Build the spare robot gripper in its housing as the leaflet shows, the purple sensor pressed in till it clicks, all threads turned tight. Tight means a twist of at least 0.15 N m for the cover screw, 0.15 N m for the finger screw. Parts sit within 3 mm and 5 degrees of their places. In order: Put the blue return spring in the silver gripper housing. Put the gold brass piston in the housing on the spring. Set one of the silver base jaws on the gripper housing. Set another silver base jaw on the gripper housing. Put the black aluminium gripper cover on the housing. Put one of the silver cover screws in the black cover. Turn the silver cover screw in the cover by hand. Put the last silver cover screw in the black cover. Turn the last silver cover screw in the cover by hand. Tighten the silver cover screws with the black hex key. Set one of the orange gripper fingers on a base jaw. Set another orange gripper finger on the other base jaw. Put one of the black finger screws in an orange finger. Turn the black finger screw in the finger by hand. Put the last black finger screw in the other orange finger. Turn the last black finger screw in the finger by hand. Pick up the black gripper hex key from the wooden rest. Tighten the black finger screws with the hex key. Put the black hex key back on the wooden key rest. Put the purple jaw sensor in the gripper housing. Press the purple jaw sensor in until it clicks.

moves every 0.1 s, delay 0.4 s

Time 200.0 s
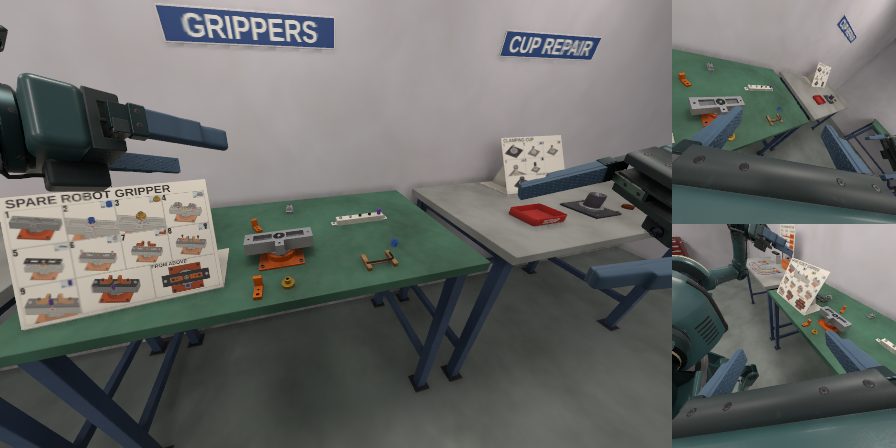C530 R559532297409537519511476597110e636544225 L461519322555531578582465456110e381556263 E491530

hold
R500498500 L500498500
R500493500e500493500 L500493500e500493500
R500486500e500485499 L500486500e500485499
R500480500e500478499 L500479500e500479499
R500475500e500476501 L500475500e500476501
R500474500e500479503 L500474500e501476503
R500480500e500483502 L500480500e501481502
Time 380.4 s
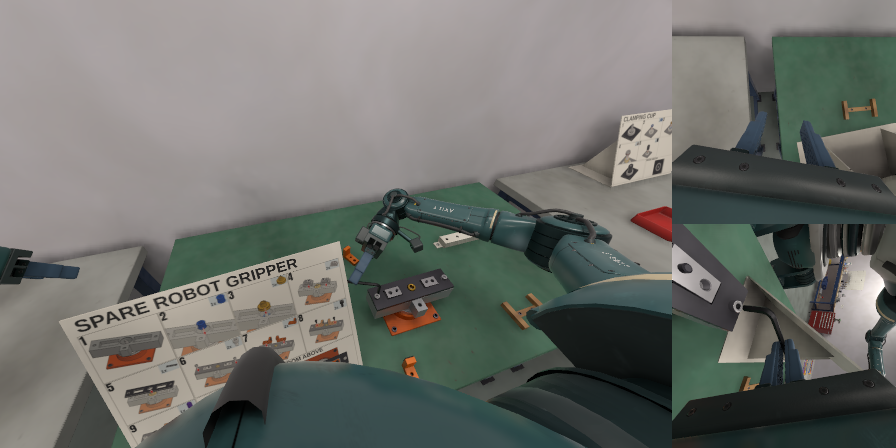C543 R515612318448544427495413451005e597571309 L382586306501587550600499499047e371539204 E483543

hold
hold
hold
R500500500
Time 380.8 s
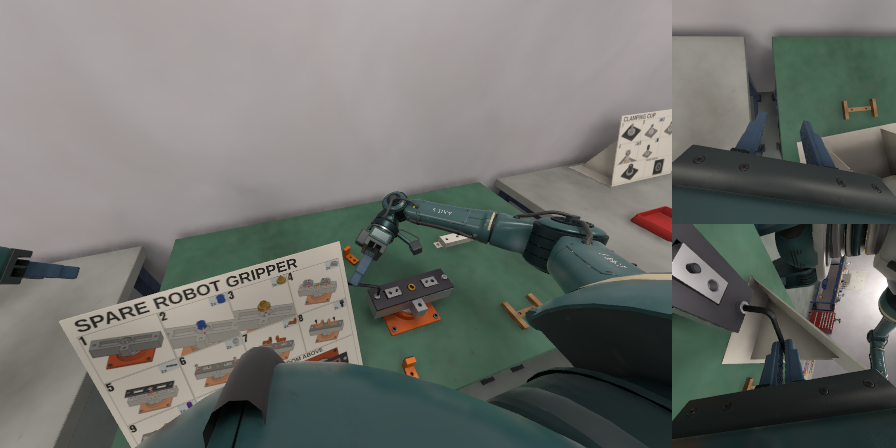C543 R515614318448544427495413451005e597572309 L382586306501587550600499500047e371539204 E483543

R500501500
hold
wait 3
R500501500
hold
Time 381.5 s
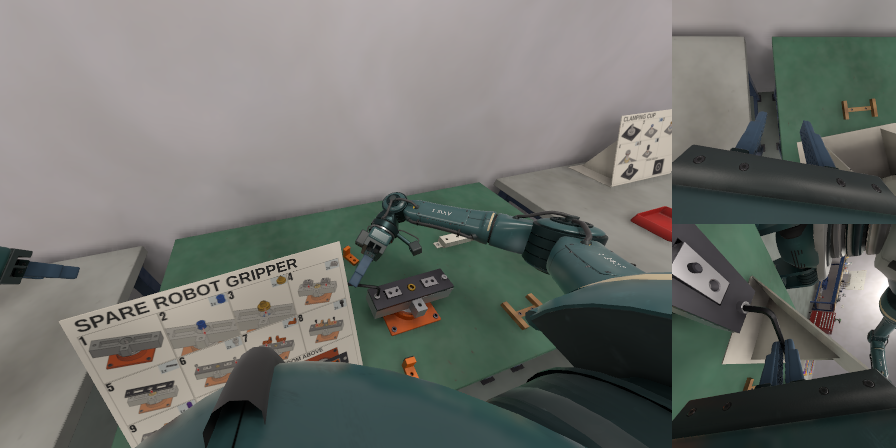C543 R515614318448544427495413451005e597572309 L382586306501587550600499499047e371539204 E483543

hold
R499500499
R499499498
R499500498
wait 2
R500501501
hold
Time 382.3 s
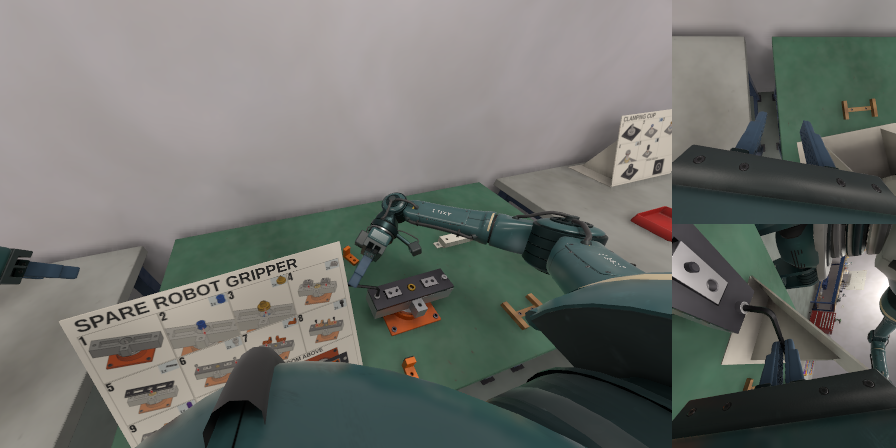C543 R515614317448544427495413451005e597572309 L382586306501587550600499499047e371539204 E483543

R499500501500502500500
R499500502500504500500
R500500502500506500500
R501500502500506500500
R501500503500505501500
R501500504500505501500
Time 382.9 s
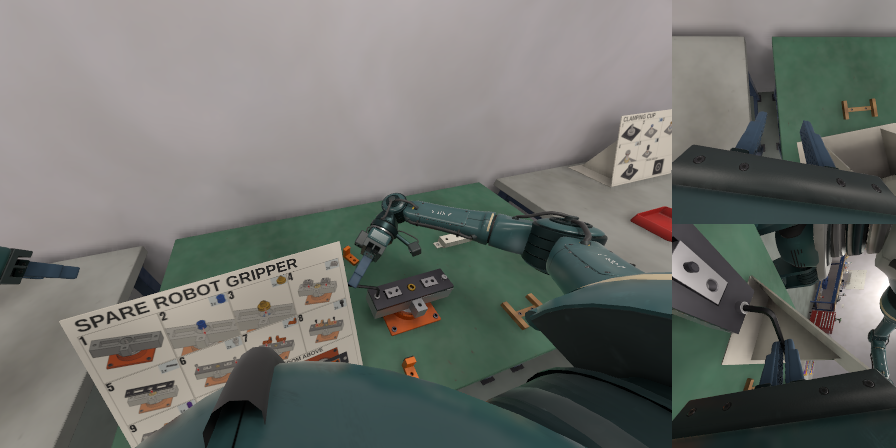C543 R515614318447544428494413452005e597572309 L382586306501587550600499499047e371539204 E483543

R501500504500507500500
R501500504501508500500
R501501504500508500500
R501501505500508500500
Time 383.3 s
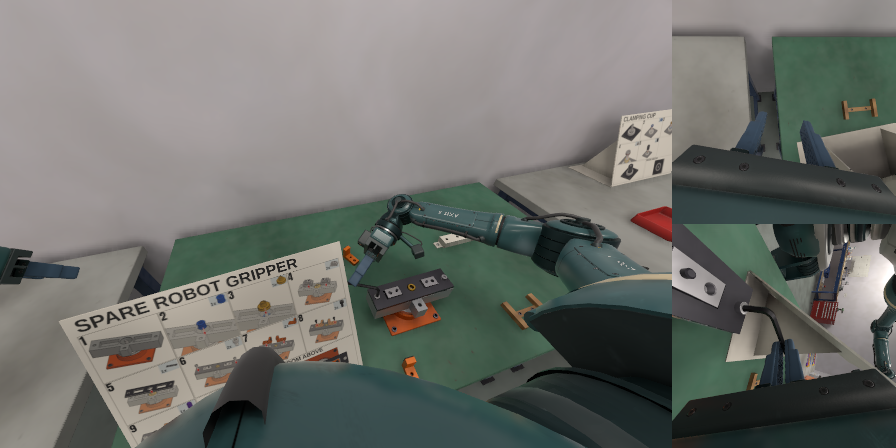C543 R515614319441544432490413452005e600572307 L382586306501587550600499499047e371539204 E483543

R501501504500508500500
R501500504500508500500
R501499504500507500500
R502500505500508500500
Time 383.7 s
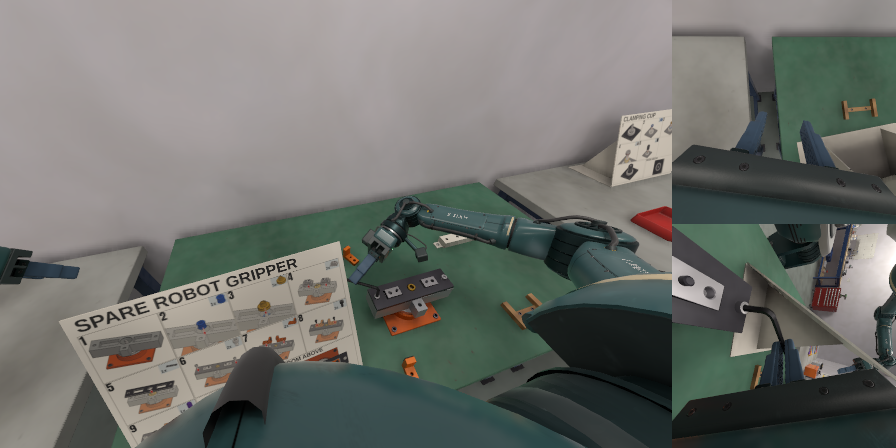C543 R515615321433544440484413454005e604571304 L382586306501587550600499499047e371539204 E483543

R502500505500508500500
R502500505500508500500
R503500505500510500500
R504500506500512500500
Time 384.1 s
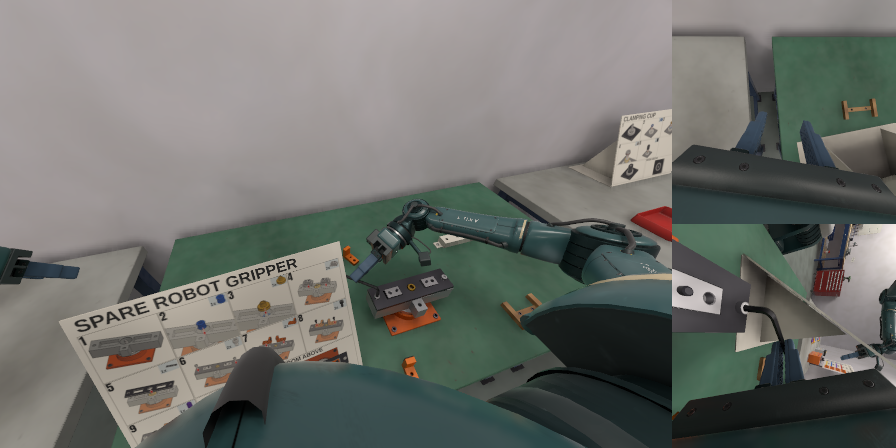C543 R516615322427544448479413456005e608569301 L382586306501587550600499499047e371539204 E483543

R505500508500513500500
R505500508500514500500
R506499508500514500500
R506499508500513499500
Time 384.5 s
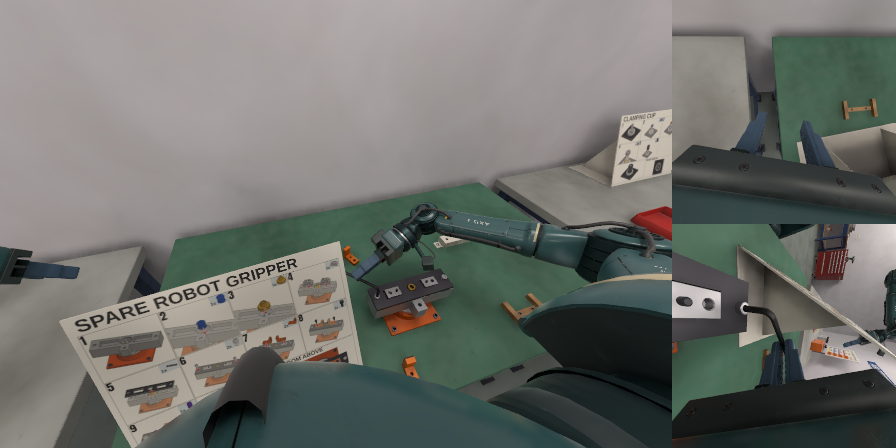C543 R517615324420544458473413459005e612568298 L382586306501587550600499499047e371539204 E483543

R505499506500508499500
R504499505
hold
hold
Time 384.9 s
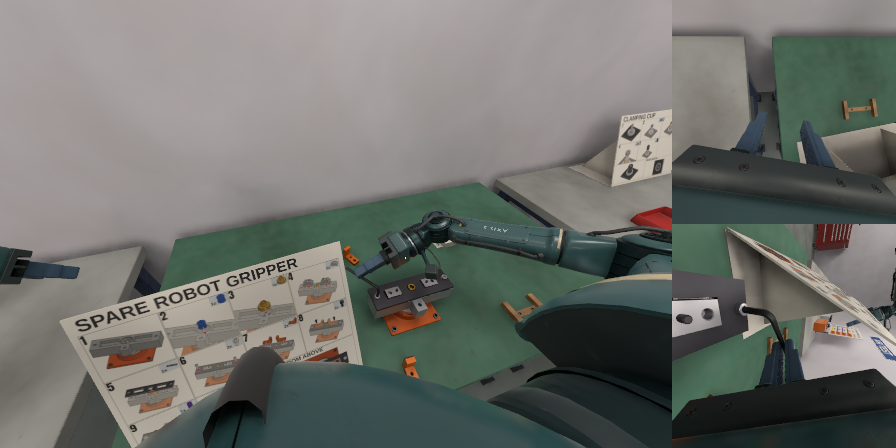C543 R518615326414543474467413465005e617565293 L382586306501587550600499499047e371539204 E483543

R501499502500497499500
R500499500500493499500
R498499498500490500500
R497498497500490500500
